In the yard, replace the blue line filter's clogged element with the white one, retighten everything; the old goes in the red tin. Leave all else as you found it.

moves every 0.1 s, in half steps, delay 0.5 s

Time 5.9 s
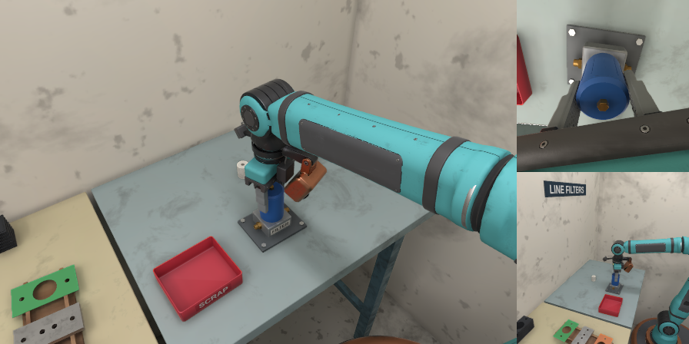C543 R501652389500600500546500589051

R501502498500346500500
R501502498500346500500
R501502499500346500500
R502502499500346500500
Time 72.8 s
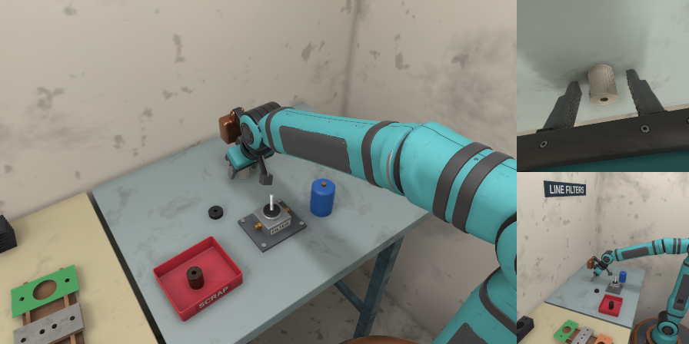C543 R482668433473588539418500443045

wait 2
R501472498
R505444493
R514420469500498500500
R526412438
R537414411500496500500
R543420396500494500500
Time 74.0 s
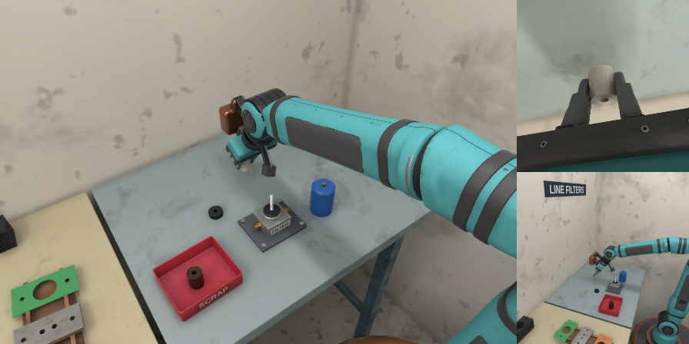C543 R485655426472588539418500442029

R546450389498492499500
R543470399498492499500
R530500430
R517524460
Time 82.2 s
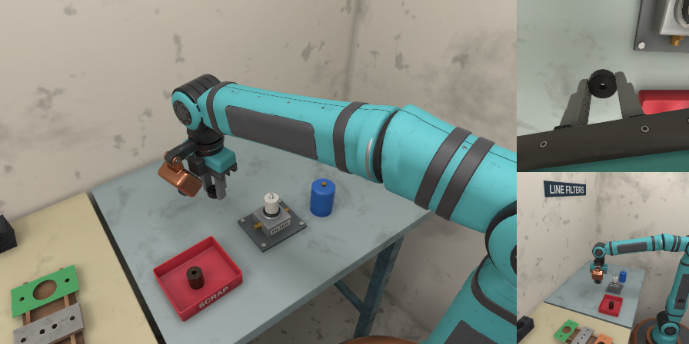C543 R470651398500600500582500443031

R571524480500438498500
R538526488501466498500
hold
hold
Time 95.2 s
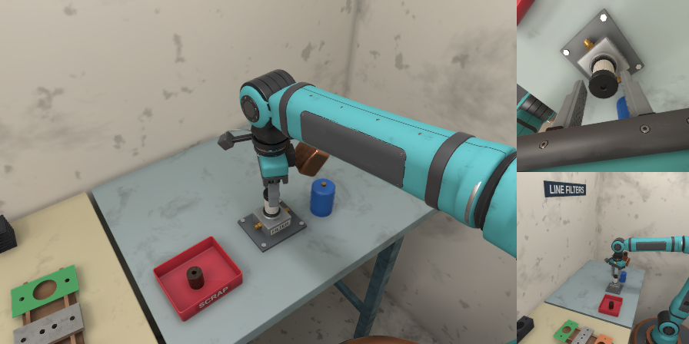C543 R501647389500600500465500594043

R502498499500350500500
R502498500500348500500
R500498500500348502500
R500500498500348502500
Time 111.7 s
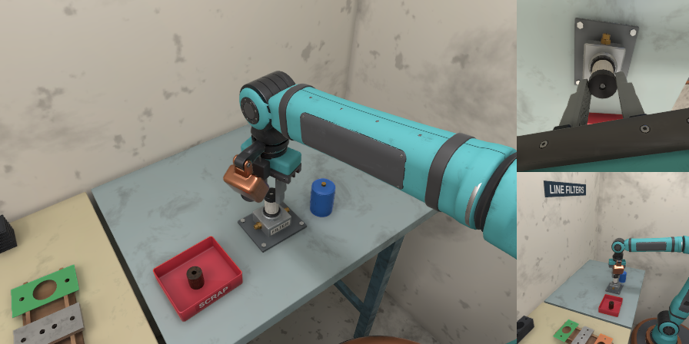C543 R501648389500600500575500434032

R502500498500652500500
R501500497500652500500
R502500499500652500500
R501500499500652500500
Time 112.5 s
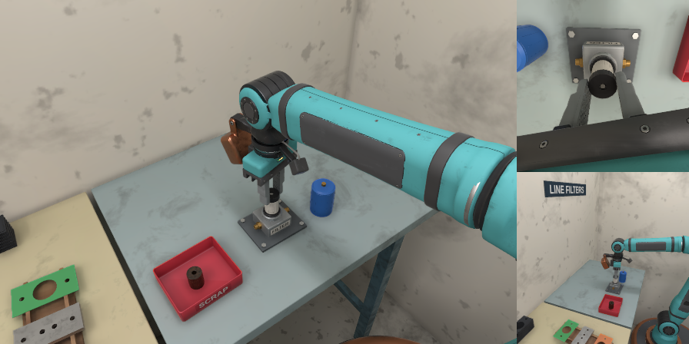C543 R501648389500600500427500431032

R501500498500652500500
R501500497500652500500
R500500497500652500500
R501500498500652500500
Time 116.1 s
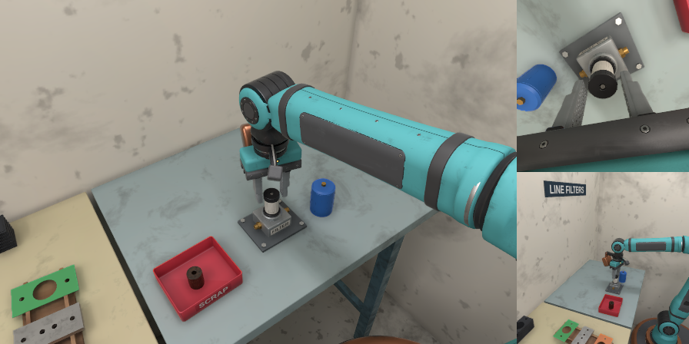C543 R501648389500600500408500460043

R500500500500446500460
R500500500500518500460
R500500500500580500461
R502500498500622500500
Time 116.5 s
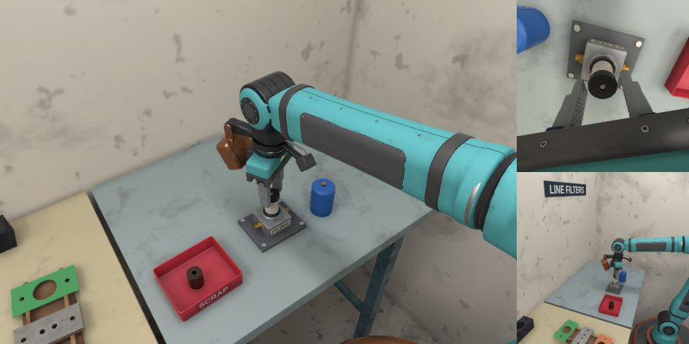C543 R501648389500600500461500408043

R502500498500640500500
R501500497500646500500
R501500497500650500500
R502500499500650500500
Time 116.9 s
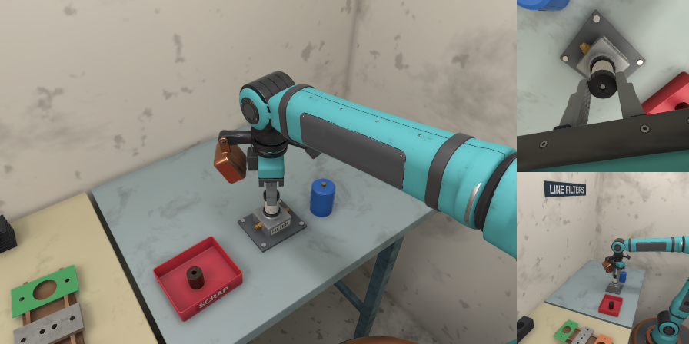C543 R501648389500600500497500400031

R501500498500650500500
R501500498500650500500
R500500498500652500500
R500500498500652500500
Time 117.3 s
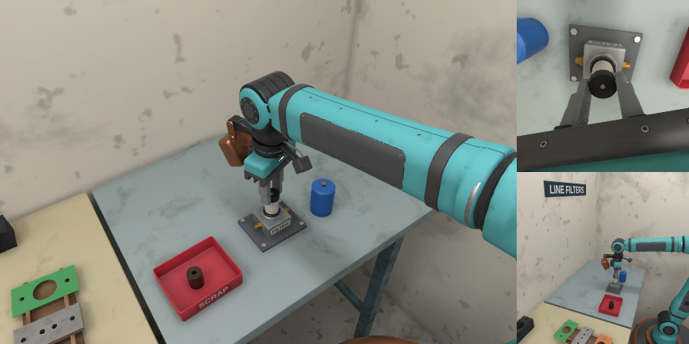C543 R501648389500600500427500432031

R502500498500648500500
R501500497500636500500
R502500499500622500500
R501500499500612500500
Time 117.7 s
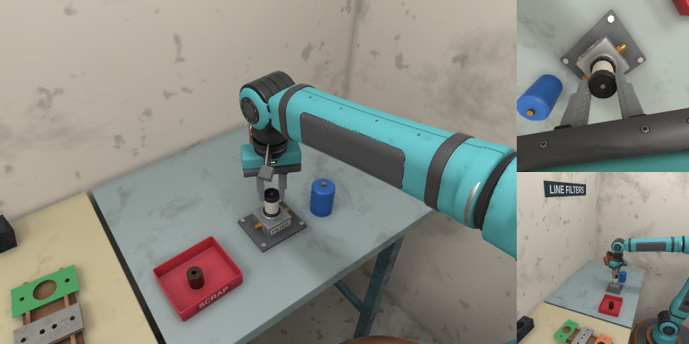C543 R501648389500600500400500497031

R501500498500602500500
R503500499500578500500
R503500499
hold
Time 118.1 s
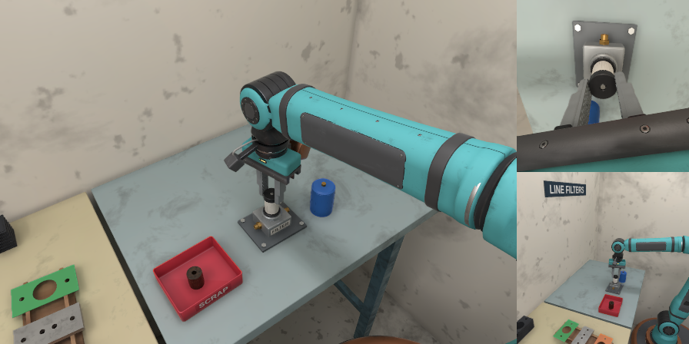C543 R501648389500600500428500570030

hold
hold
hold
R502500498500512500519
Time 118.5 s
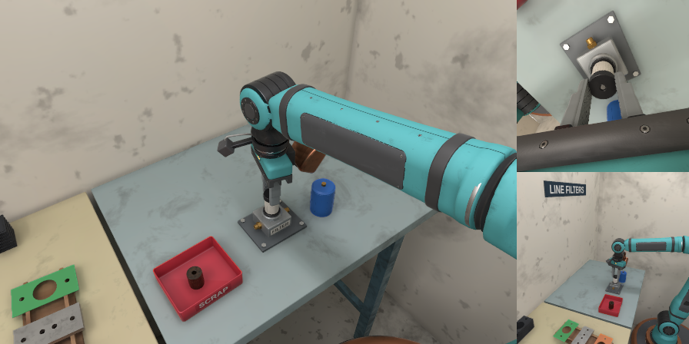C543 R500648389500600500472500596030

hold
hold
hold
R500496498500498500500
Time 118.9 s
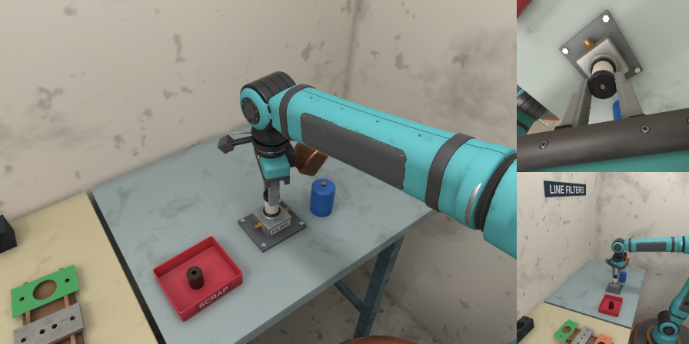C543 R500648389500600500478500598030

R500484498500480500500
R502468500500456500500
R509454504500424500503
R523448508500398500508
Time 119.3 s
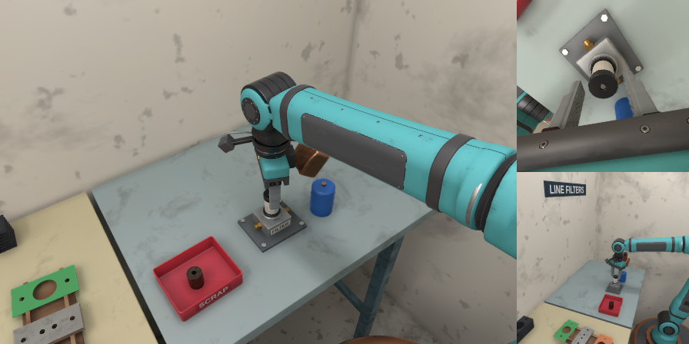C543 R501648389500600500483500599049

R543462516500386500500
R564484524500384500507
R578504531500384500500
R585516533501384499507
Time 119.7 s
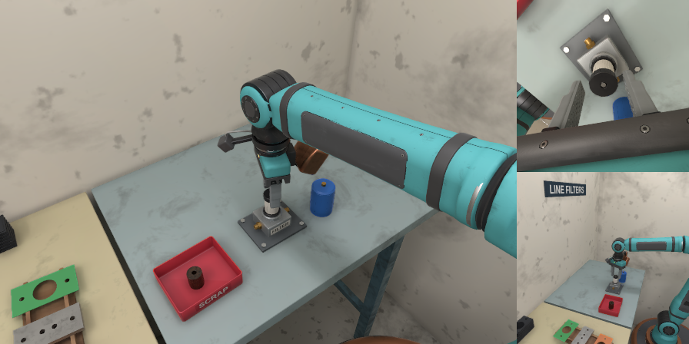C543 R501646389500600500474500597049

R584520533502384499500
R583522533502384499506
R576522529500382500500
R567520525500384500500
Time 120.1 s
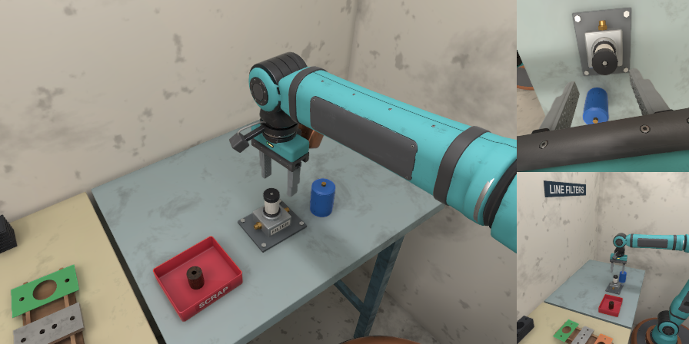C543 R508640392500600500421500562064

R553516519502398500500
R540512515502418500500
R524506509502448501500
R513502505500472500503
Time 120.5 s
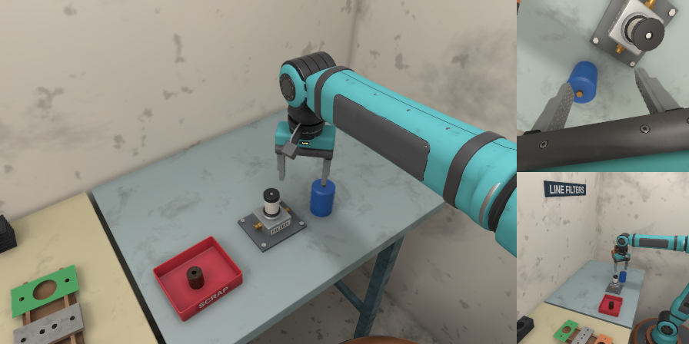C543 R519643397500600500401500511077

hold
hold
hold
hold
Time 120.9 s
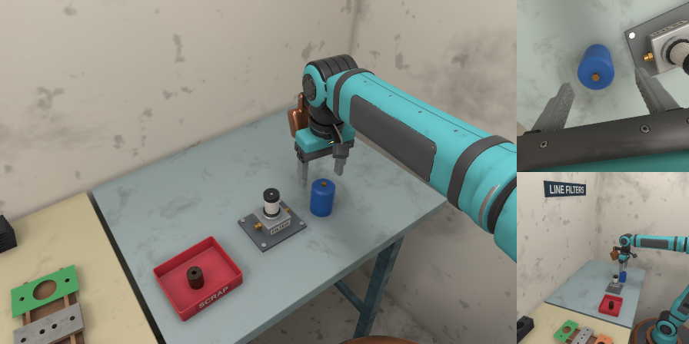C543 R529646401500600500413500451077

hold
hold
R501520498501502498500
R501542498
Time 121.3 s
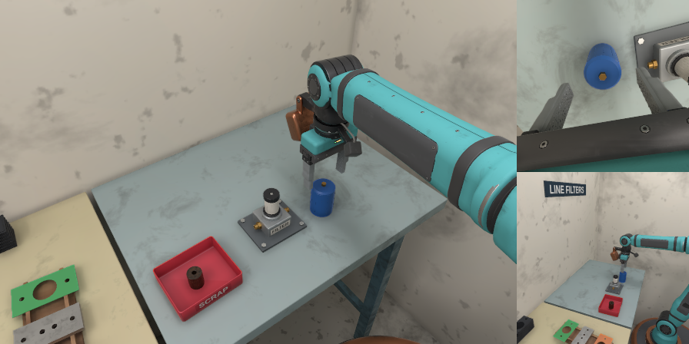C543 R530646401500600500417500444080

R501562498
R500570500
R501566498
R501558498
R501538498
hold
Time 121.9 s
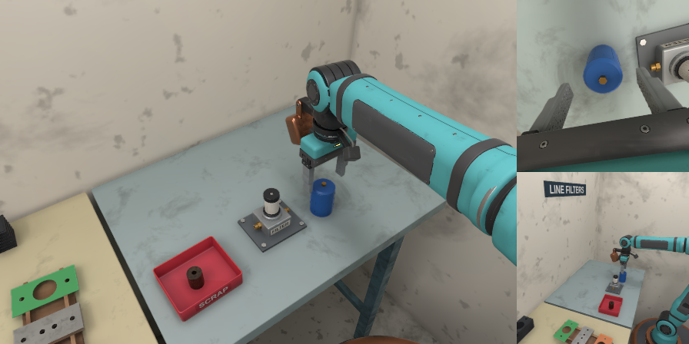C543 R530650401500600500417500445080

hold
R500502500500500500460
R500500500500500500460
R500500500500500500460
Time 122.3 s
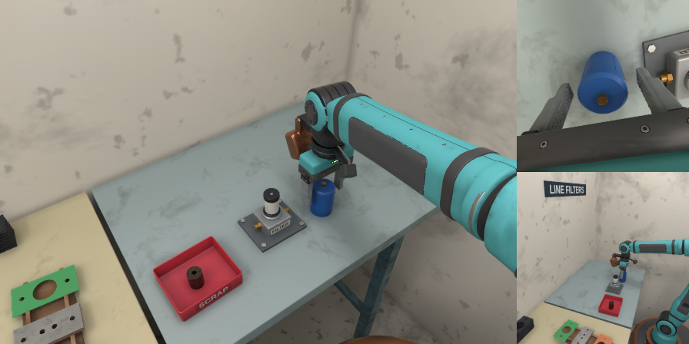C543 R530660401500600500416500445080

R501498498500500500460
R501498498500500500490
R501498498500500500490
R501498498500500500490
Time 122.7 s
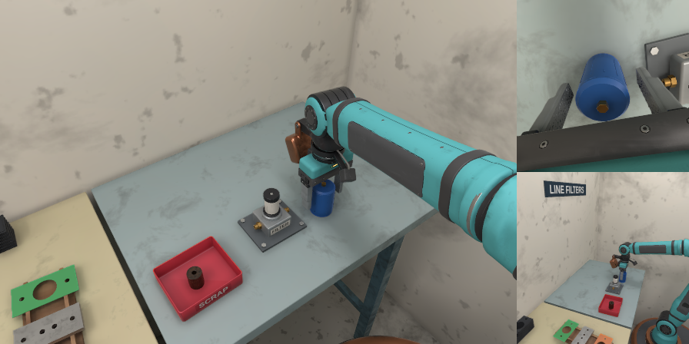C543 R530662401500600500416500445070

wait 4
R500484500500486500500
R500470500500468500500
R500450500500438500500
R500436500500412500500
R501424499500392500500
R500416500500382500500
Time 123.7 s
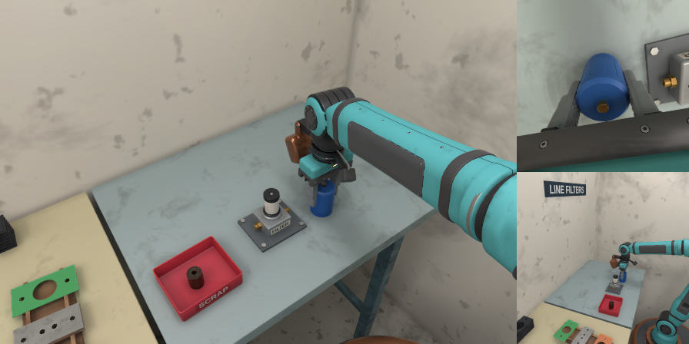C543 R530662401500600500417500445051

R495412496498374501500
R486414493498370501500
R470420486500364500500
R453430480500360500500
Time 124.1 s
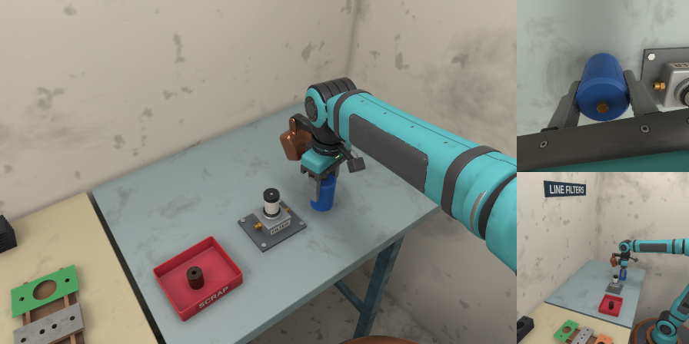C543 R530655401501600500440501420051

R439444473500354500500
R429458471498350499500
R423472469498348499500
R419480467499348499500
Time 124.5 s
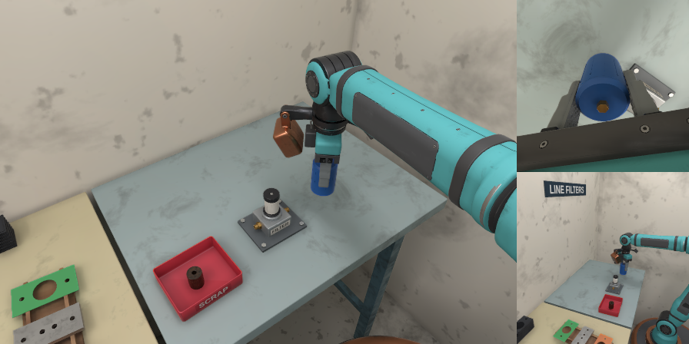C543 R529643401500600500495500400051

R420486467498350501500
R422490466498354501500
R433500471498372500500
R446508476500396500500
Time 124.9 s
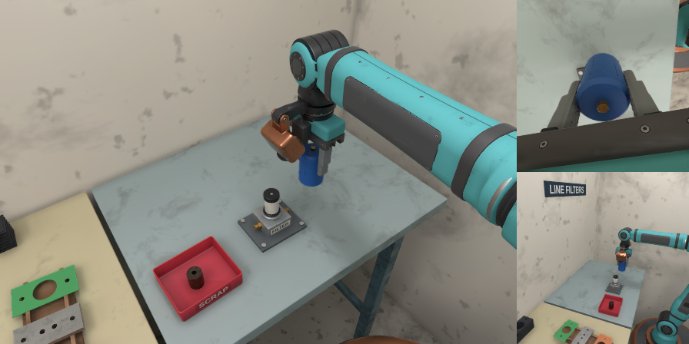C543 R519633397500600501575500434051

R466516484500432500500
R482520490
R493516495499484502500
hold
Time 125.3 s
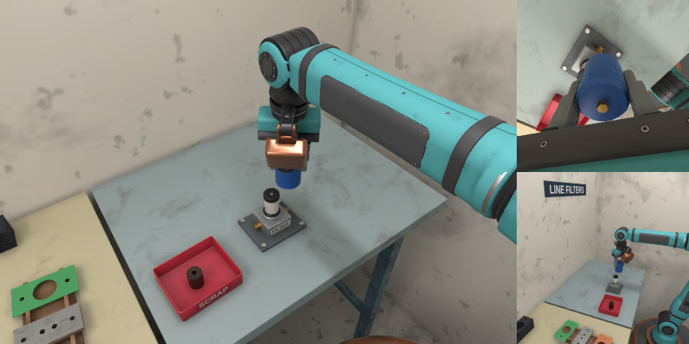C543 R508631392500600500600500499051

hold
hold
hold
R503522499
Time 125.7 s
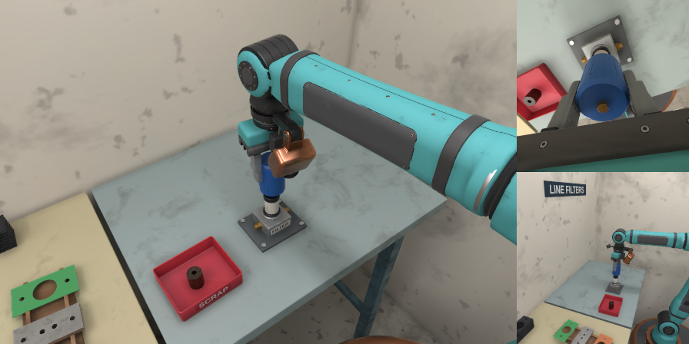C543 R501633390501600500590499544051

R503548499
R503570499
R503578499
R503572499
R501560498
